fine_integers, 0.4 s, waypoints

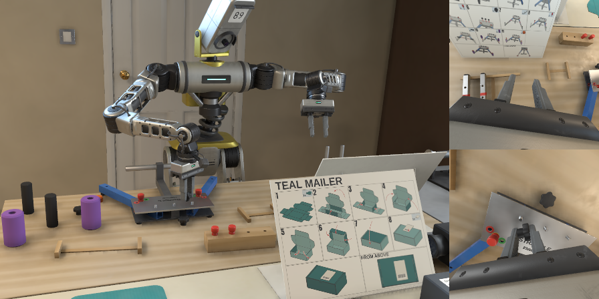R 479 -200 70, 0 0 -100, 59 -81 0, 23. L 457 276 253, 57 -15 -81, -26 -97 -1, 36. Base. Camera 1925 -550 670, -91 30 -28, 30 95 4
47902,-19966,7042,29819,9779,-46,2269,45689,27556,25307,28939,-3811,9399,3625,0,0,0

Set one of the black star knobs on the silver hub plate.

46830,-21121,7323,30959,5143,-28,1872,45683,27546,25312,28940,-3812,9400,3625,-1,-3,1
